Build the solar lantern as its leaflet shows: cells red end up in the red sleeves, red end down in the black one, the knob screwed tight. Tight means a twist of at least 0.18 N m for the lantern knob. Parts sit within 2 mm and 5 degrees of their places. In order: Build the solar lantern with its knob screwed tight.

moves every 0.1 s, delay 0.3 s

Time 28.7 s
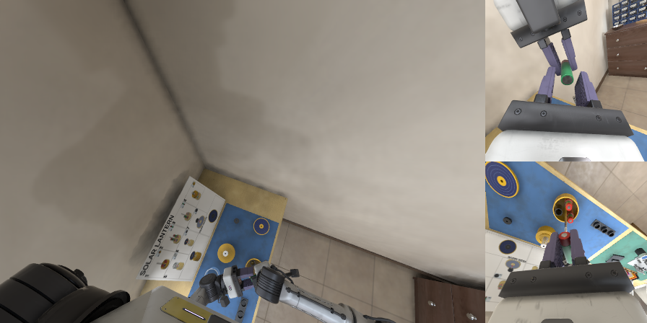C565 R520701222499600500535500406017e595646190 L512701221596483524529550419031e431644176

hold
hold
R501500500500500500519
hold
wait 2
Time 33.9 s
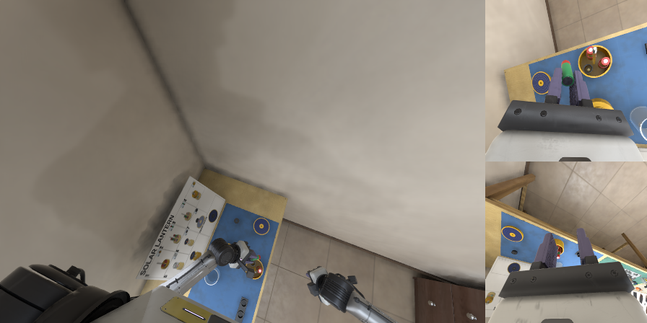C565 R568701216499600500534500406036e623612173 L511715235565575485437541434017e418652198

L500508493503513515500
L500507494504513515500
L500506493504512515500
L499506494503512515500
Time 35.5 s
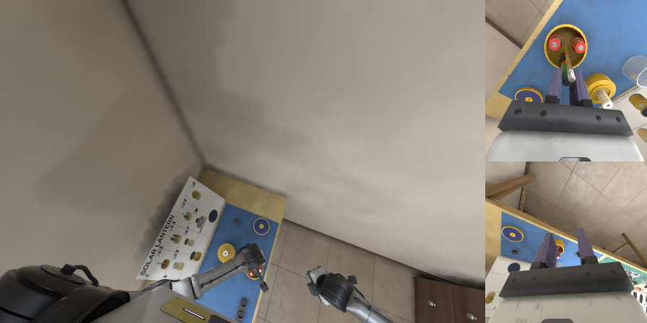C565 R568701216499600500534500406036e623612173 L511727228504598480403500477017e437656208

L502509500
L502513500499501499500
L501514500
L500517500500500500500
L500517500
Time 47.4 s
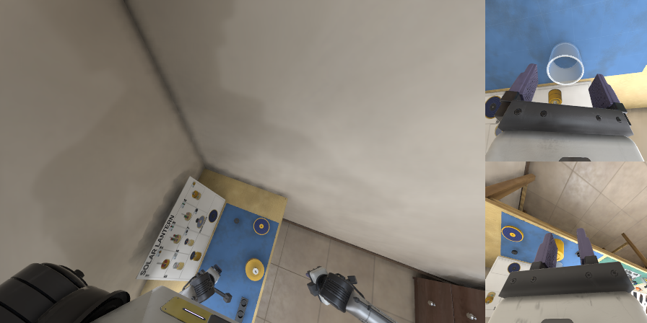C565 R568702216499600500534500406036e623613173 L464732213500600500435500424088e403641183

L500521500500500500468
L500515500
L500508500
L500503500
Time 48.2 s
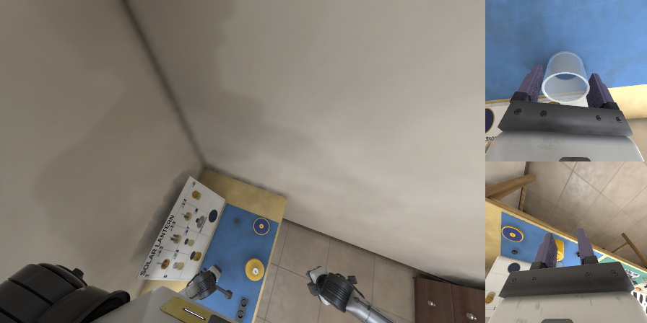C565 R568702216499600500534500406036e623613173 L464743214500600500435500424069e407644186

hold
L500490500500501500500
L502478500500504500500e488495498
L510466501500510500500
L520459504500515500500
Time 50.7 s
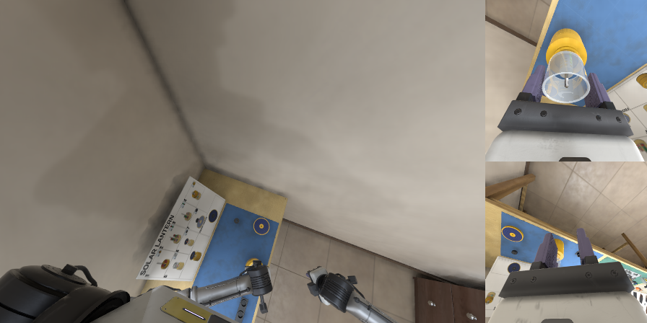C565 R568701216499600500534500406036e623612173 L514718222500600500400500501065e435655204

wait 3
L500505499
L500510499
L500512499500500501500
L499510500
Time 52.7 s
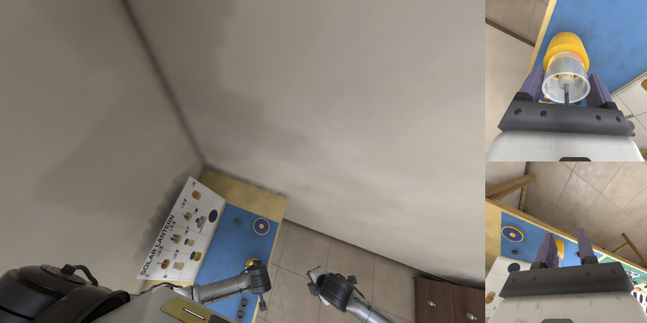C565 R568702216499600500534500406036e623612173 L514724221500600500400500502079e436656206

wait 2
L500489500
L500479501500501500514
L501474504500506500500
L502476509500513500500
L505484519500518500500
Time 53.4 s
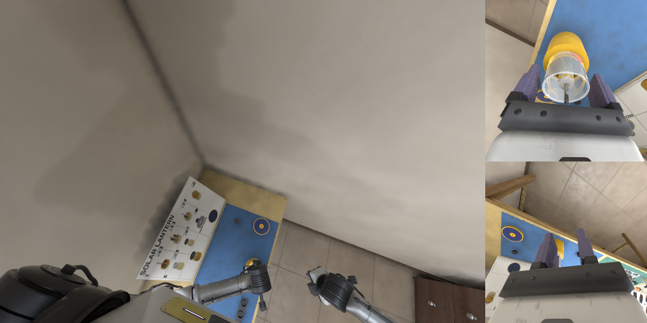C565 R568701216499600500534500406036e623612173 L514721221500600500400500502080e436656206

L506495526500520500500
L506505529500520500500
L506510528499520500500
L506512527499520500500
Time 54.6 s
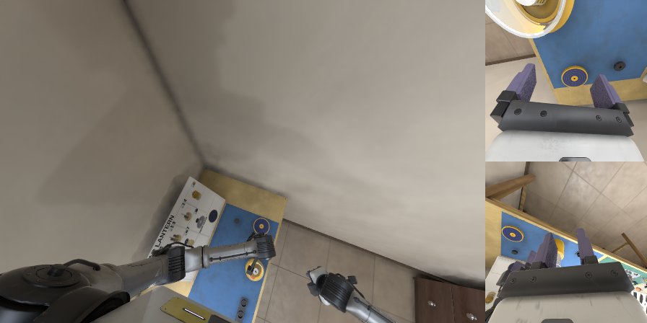C565 R568701216499600500534500406036e623612173 L520724249499600500430500572094e442657238

L506517524500520500500
L506518523499520500500
L505517523500520500500
L505515520500518499500
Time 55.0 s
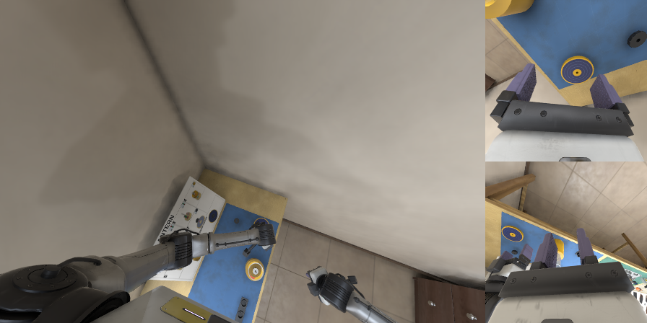C565 R568701216499600500534500406036e623612173 L522730258500600500451500587094e446656246

L503512516500514499500
L502508509500508500500
hold
hold
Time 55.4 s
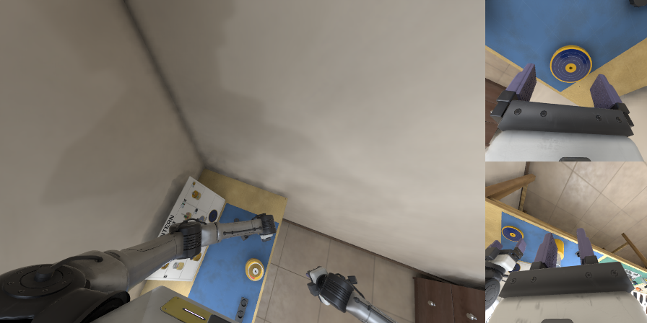C565 R568701216499600500534500406036e623612173 L524737267500600500477500597094e454653253

L499500500
hold
hold
hold
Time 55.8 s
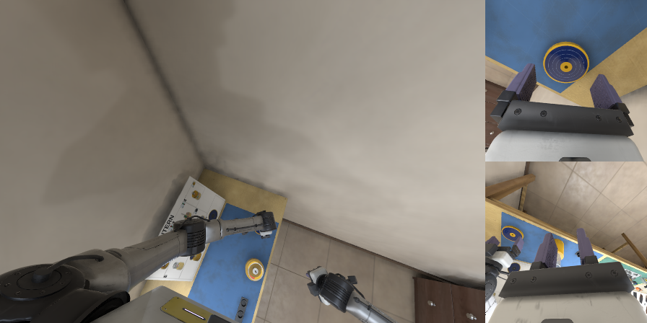C565 R568701216499600500534500406036e623612173 L525739269500600500484500599094e456652255

L500509500
L500518500
L500522500
L500520500
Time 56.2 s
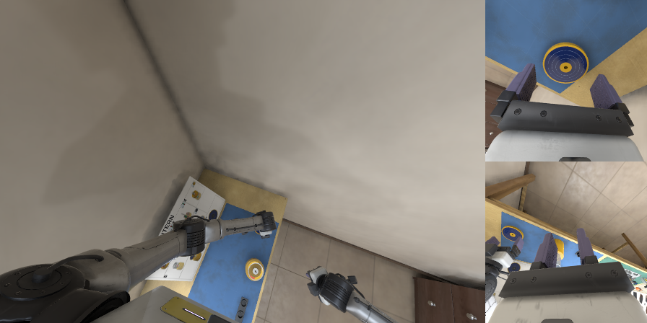C565 R568701216499600500534500406036e623612173 L525740269500600500484500599094e456652255

L500514500
L500508500500500500476
hold
L500502500
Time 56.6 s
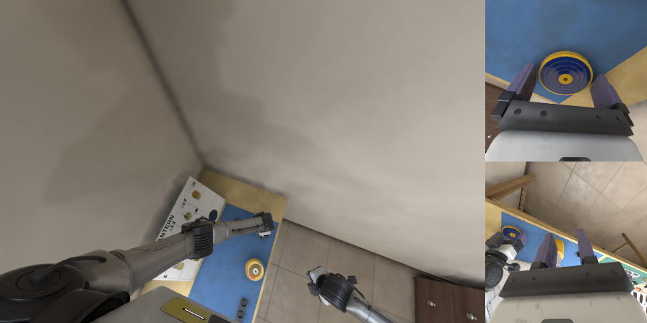C565 R568701216499600500534500406036e623612173 L524748269500600500484500599094e463650253

hold
hold
hold
hold
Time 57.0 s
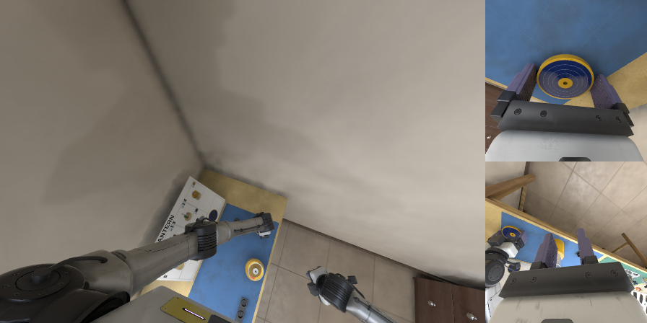C565 R568701216499600500534500406036e623612173 L525750269500600500484500599086e467649252

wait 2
L500490500500499500500
L499478498500497500500
L497466490500492500500
L495459481500488500500e459511497
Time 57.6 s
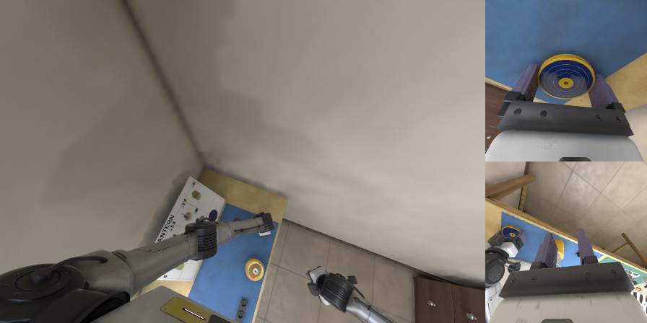C565 R568701216499600500534500406036e623612173 L525750269500600500484500599085e467649252

L493456471500485500500
L492458466499484500500
L491461462499484500500
L491462460500484500500
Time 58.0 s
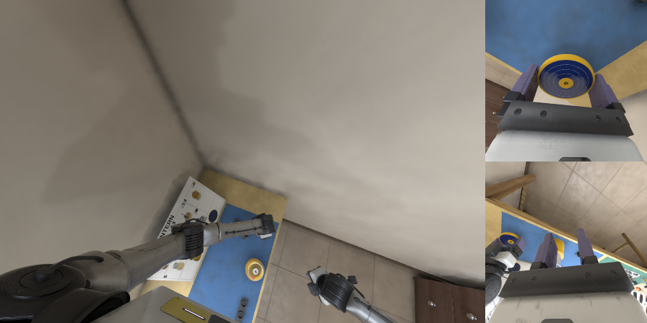C565 R568701216499600500534500406036e623612173 L524737265500600500474500597085e453653252

L490464458500483500500
L490466456500483501500
L490470454500484501500
L490474453500484500500
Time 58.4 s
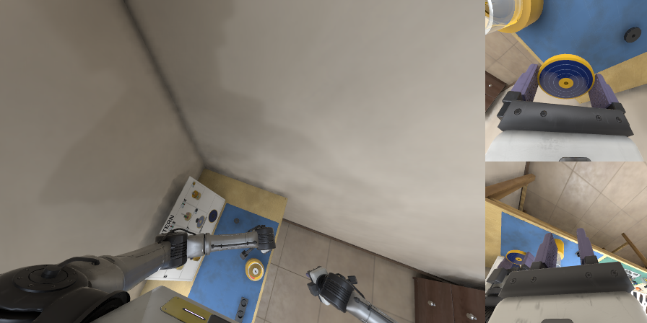C565 R568701216499600500534500406036e623612173 L520718249501600500451500587085e438657240

L490483456500486500500
L492494463500488501500e492499473
L495505477500492500500
L498511490500495500500
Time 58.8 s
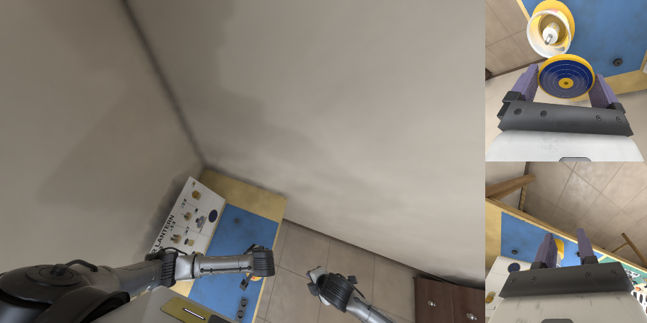C565 R568701216499600500534500406036e623612173 L516708232501600500434501575085e434658229

L499510497
L500505499
hold
hold
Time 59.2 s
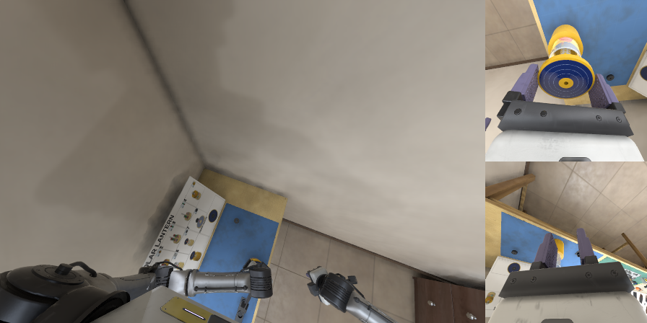C565 R568701216499600500534500406036e623612173 L513709222500600500425500566085e432658221

hold
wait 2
L501503500500499500500
L501507499
L501510499
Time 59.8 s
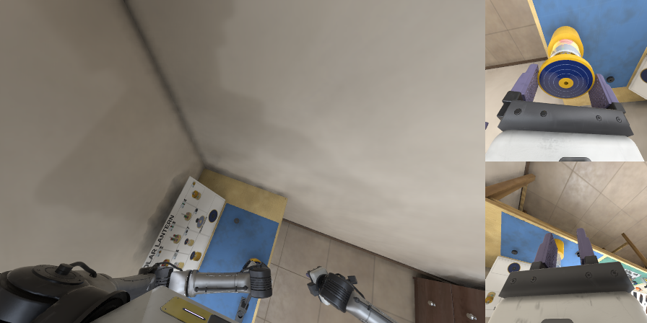C565 R568701216499600500534500406036e623612173 L513710221500600500425500566085e432658220

L500511500
L500512500
L500513500
L500512500
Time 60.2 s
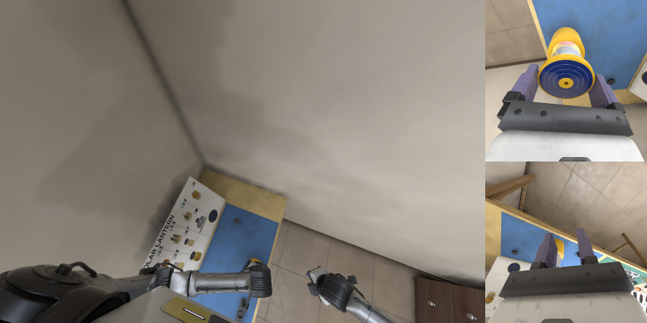C565 R568701216499600500534500406036e623612173 L514713221500600500424500565085e432658220

L500509501
L500505501
hold
hold
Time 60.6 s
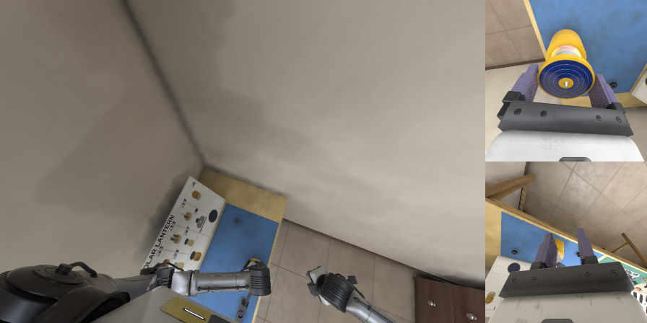C565 R568701216499600500534500406036e623612173 L513718221500600500424500565085e433658220

L500501501500500500514
L500500501
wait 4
L500500499
hold
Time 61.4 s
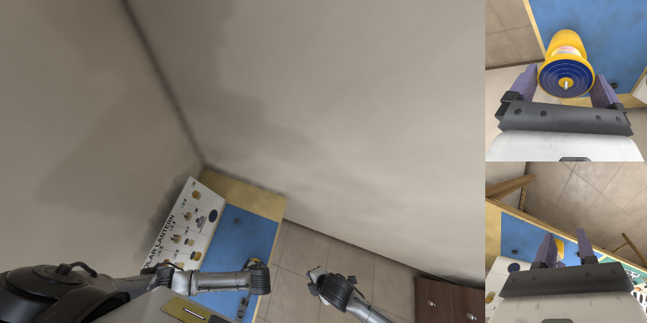C565 R568701216499600500534500406036e623612173 L514718221500600500424500565094e433658220

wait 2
L500490500500499500500
L499481503500497500460
L495478513500492500460
L490482525500487500460
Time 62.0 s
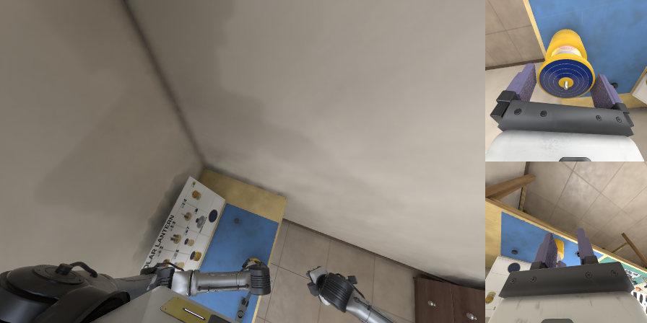C565 R568701216499600500534500406036e623612173 L514717221500600500424500565094e433658220

L486491535500483500500
L483500541500481501460e488500510
L482508543500480501500
L482512544500480500500
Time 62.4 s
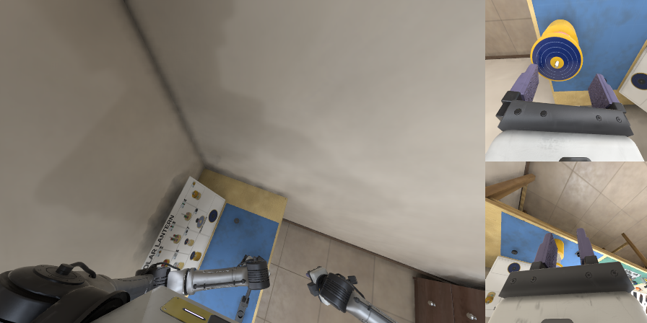C565 R568701216499600500534500406036e623612173 L510710230500600500414501551077e429658220

L482515542500480500500
L483517541501481500500
L484520541501481500500
L484522540500480500500
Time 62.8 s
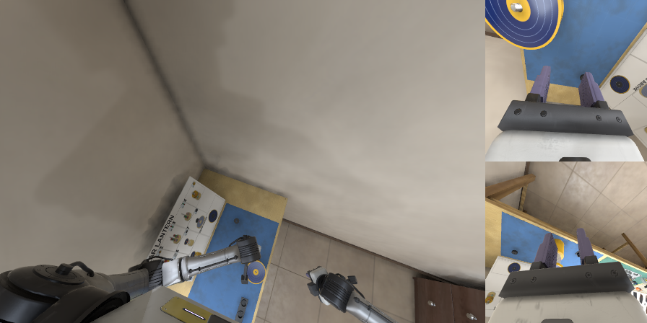C565 R568701216499600500534500406036e623612173 L503714248500600499403500524046e425658224

L484524538500480500500
L486527535500481500500
L487532532501481500500
L489534526501482500500e511500512
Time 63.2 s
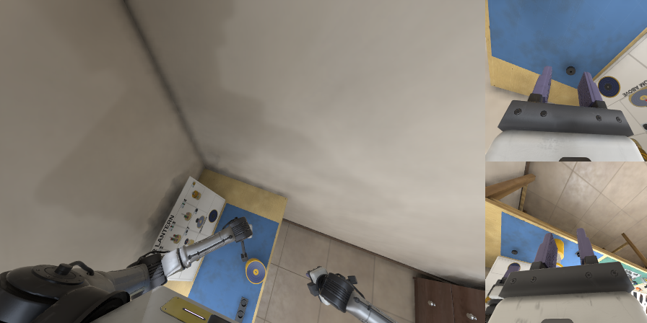C565 R568701216499600500534500406036e623612173 L497722263500600499400500500046e425658227

L493529517500485500500
L496520509500489500500
L499511503
hold
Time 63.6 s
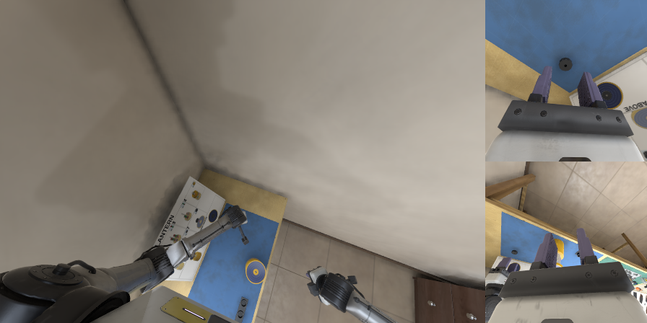C565 R568701217499600500534500406036e623612173 L491736276500600499404500471046e430658232

L500501500
hold
hold
hold
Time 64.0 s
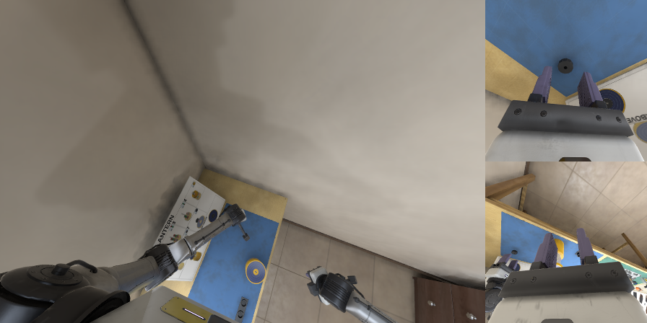C565 R568702216499600500534500406036e623613173 L491740276500600500406500467046e432658233

hold
L501509500
L501518500
L501522500
L500519500
L500513500
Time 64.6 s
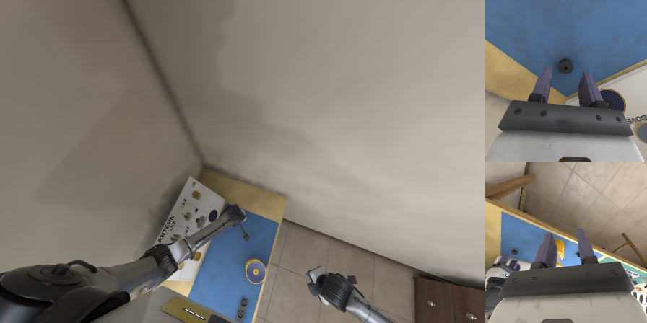C565 R568702216499600500534500406036e623613173 L491742276500600500406500467046e434658234

L500508500500500500460
L500504500500500500460
L500502500500500500460
L500500500501500500460
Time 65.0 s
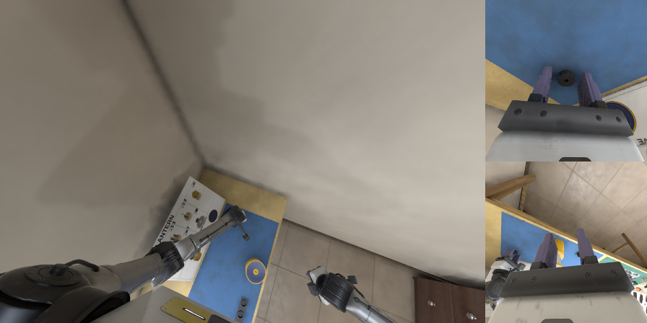C565 R568702216499600500534500406036e623613173 L492749276500600500406500467046e437658235

L500500500500500500467
L500500500500500500500
hold
hold
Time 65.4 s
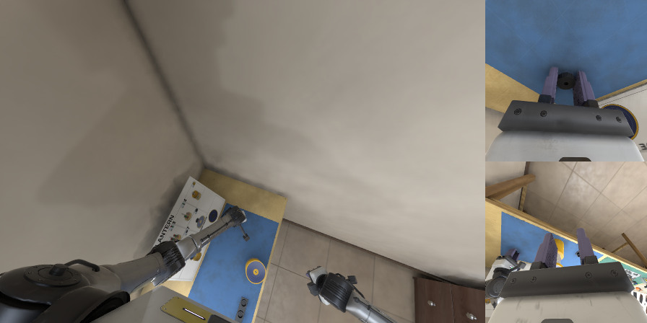C565 R568702216499600500534500406036e623613173 L492750276500600500406500467028e437658235

hold
L500490500500499500500
L500479498500497500500
L503468489500493500500
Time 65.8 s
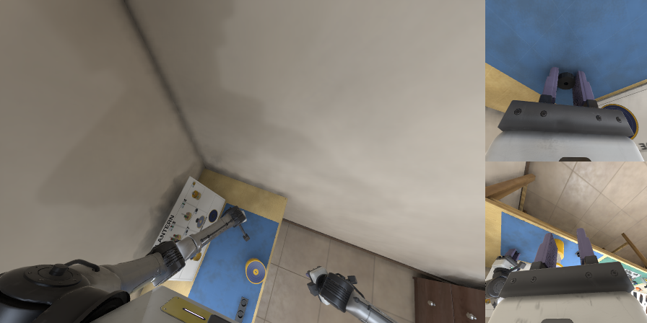C565 R568702216499600500534500406036e623613173 L492750276500600500406500467027e437658236

L508462479500488500500
L513460470500485500500e495500466
L515461466500484501500e500499464
L515464463500484501500e504497462
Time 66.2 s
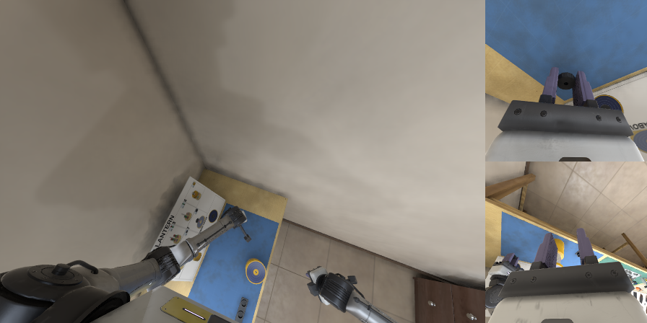C565 R568702216499600500534500406036e623613173 L493738272500600500409500458027e433658227

L517466460499484500500
L517468458500484500500
L517469458500484500500
L518472457500484500500
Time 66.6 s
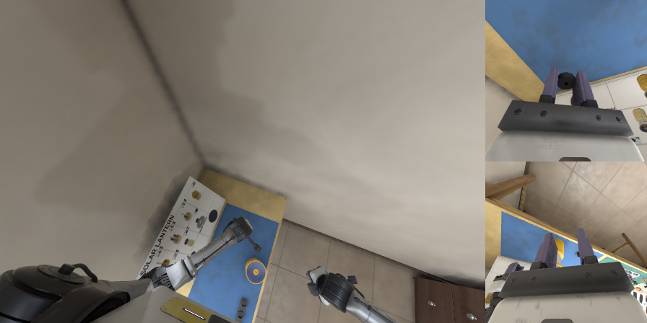C565 R568701216499600500534500406036e623612173 L498724260500600500419500441027e433658216

L519474456500484500500e513487462
L519477455500484501500e507489473
L518481456500485501500e501493482
L516491461500487500500e500495489
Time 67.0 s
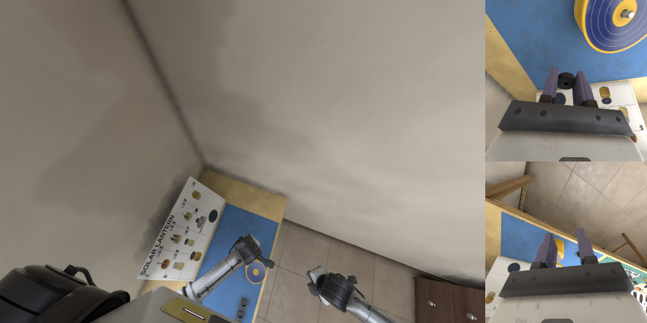C565 R568701216499600499534500406036e623612173 L506710240500600500437500422027e439652195

L513500468499489500500e499498495
L508509480499493500500e497502504
R500500500 L503512492500496500500e497503507
L500510498
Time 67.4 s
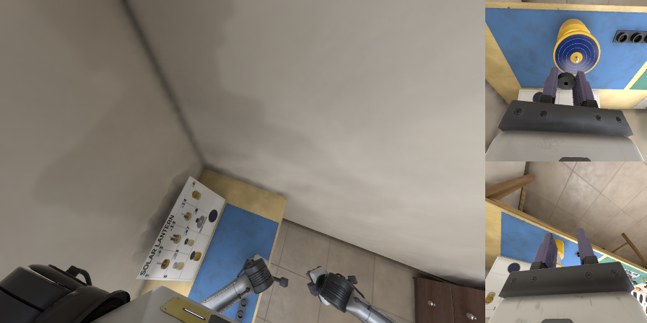C565 R568701216499600499534500406036e623612173 L513706223500600500453500412027e439650190

hold
hold
L500500501
hold
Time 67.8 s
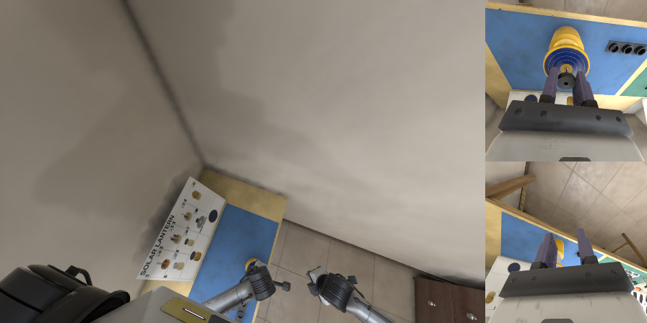C565 R568702216499600500534500406036e623612173 L514710221499600500456500410027e439651191

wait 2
L500504500500500499500
L499507500
L499509500
L499508500
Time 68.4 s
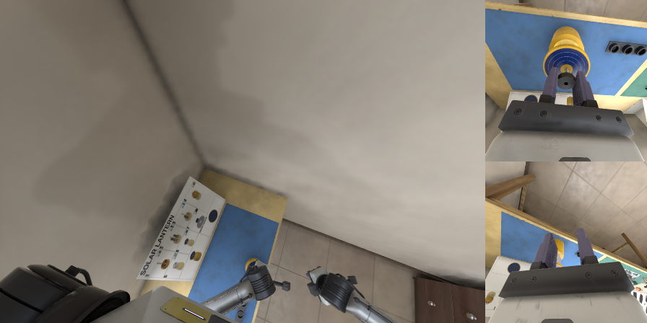C565 R568702216499600500534500406036e623612173 L514710221500600500456500410027e439651191

L500507500
L500508501
hold
hold
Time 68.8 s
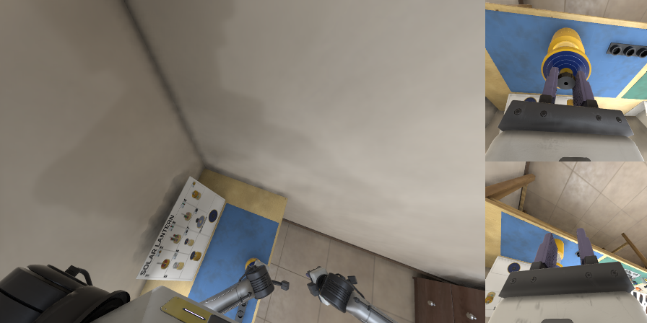C565 R568702216499600500534500406036e623612173 L514713221500600500456500410027e439651192

L499503501500522500500
L500503501500545500500e486513534
L500503501500556500500
L500503501500557500500
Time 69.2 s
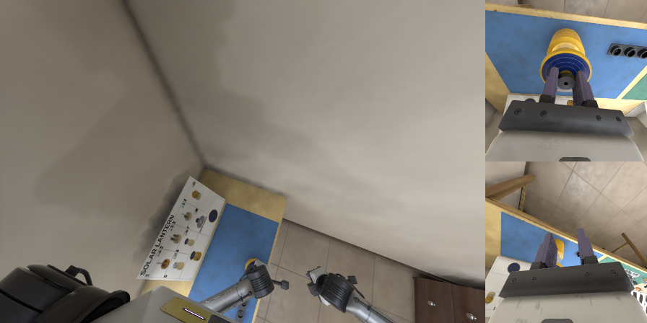C565 R568702216499600499534500406036e623612173 L514714221500600500448500415027e438652194

L500503501500557499500e490510545
L500503501500557499500
L500503502500557499500
L500503501500557500500e500503546
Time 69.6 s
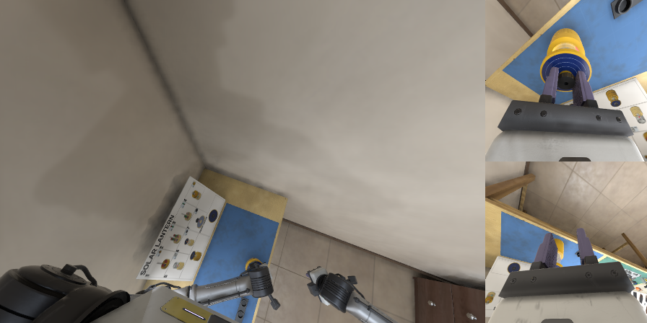C565 R568702216499600500534500406036e623612173 L514714221500600500402500478027e433657211

L500503501500557500500
L500503501500557499500
L500503501500557499500
L501503501500557499500e511495543
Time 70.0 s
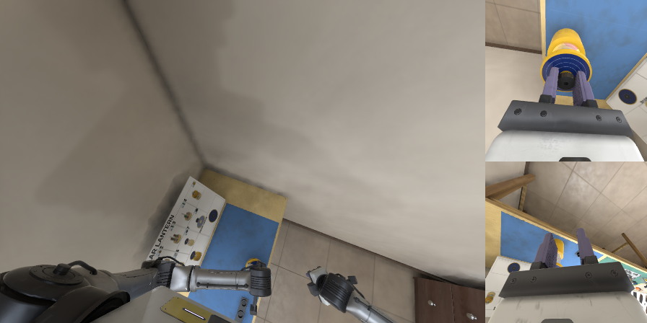C565 R568701216499600500534500406036e623612173 L514714221500600499412500547027e432658225

L501503501500557500500
L501503501501557500500
L500503501501557500500
L500503501500557500500
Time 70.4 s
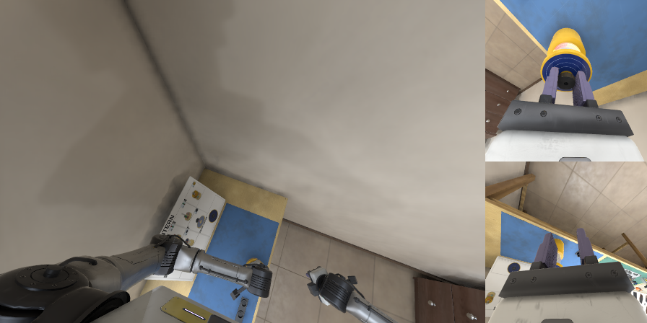C565 R568702216499600500534500406036e623612173 L514714221500600499482501598027e437656246

L501503501500557500500e522486536
L501503501500558500500
L500503501500557500500
L500503500500557499500
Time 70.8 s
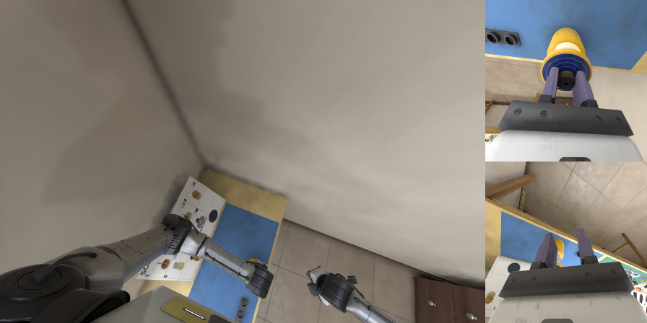C565 R568702216499600500534500406036e623612173 L514714221500600500559500581027e444652260

L500503500500557499500
L501503500501557500500
L500503501501557500500e532477521
L500502501500557500500
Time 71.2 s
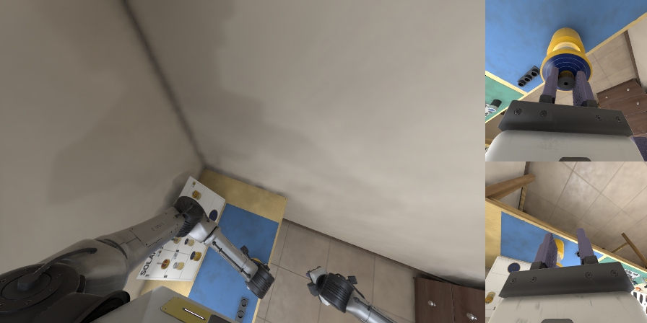C565 R568702216499600500534500406036e623612173 L514714221500600499599500514027e454645272

L500503501500557500500e525481513
L500503501500557499500e513491506
L500503501500558499500e503498501
L500502501500557500500e500501499
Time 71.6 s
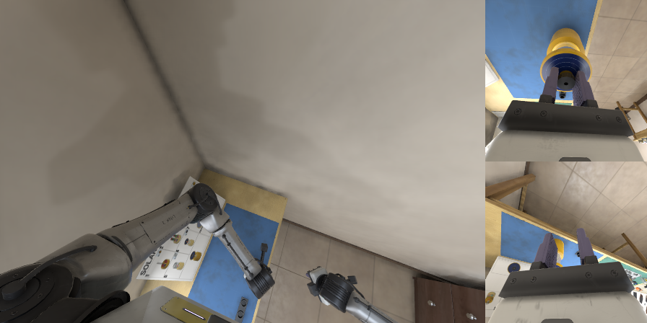C565 R568702216499600500534500406036e623612173 L514714221500600500584500446027e463638278

L500502501501557500500e499501499
L500502501501557499500e507496502
L500502501500557499500
L500502501500554500515
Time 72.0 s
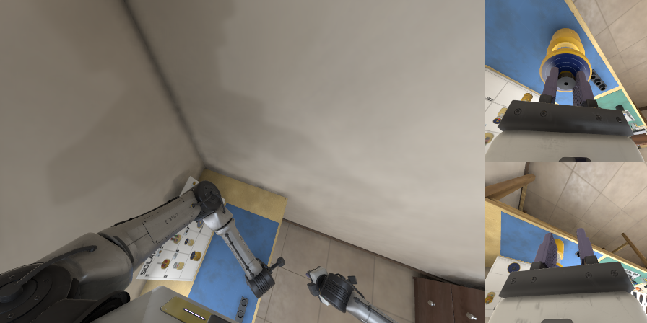C565 R568702216499600500534500406036e623612173 L514714221500600499509499400027e467636280

L500501501501535500510
L500501501501514500500
L499500501
L500500501
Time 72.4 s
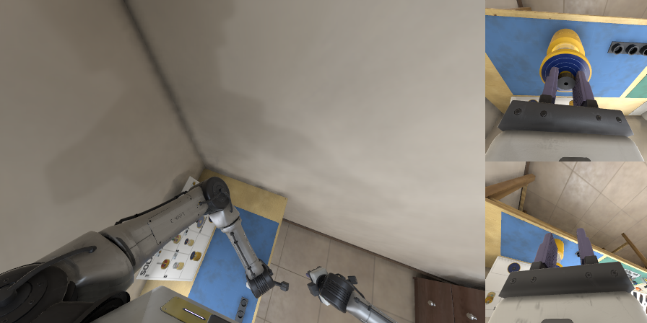C565 R568701216499600500534500406036e623612173 L514714221500600499444500417027e476629282

hold
hold
hold
hold
L500499499500478500500
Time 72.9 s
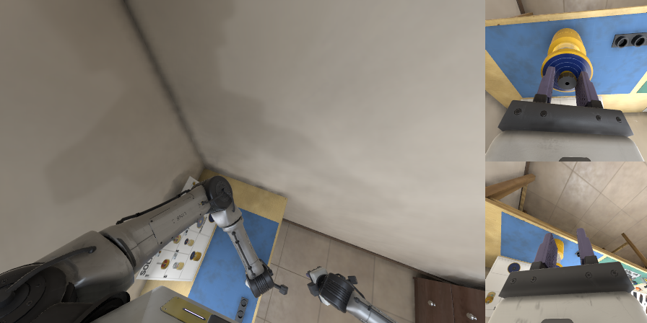C565 R568701216499600500534500406036e623612173 L514714221500600500442500419037e476628282

L500499499500455500500
L499499500500443500500e463527490
L499499501500442500500
L500499500500442500500
L500499500500443500500
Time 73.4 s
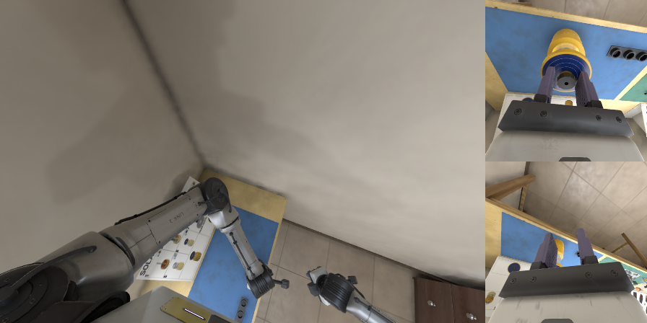C565 R568701216499600500534500406036e623612173 L514714221500600500479500402037e467635280

L500499500500443500500
L499500500500443500500
L500500500500443500500
L500500500500442500500
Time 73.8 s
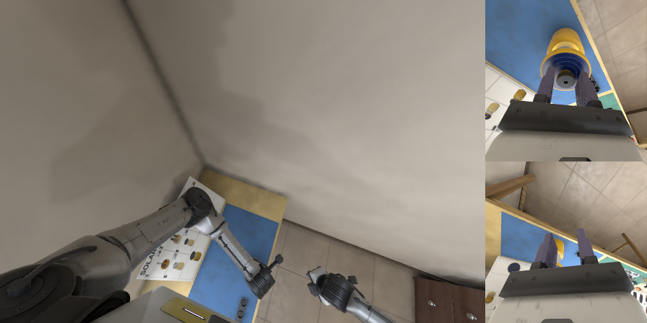C565 R568701216499600500534500406036e623612173 L514713221500600499549499413037e457642275

L500500500501442500500
L500501499501443500500
L500501499500443500500
L500500500500443500500
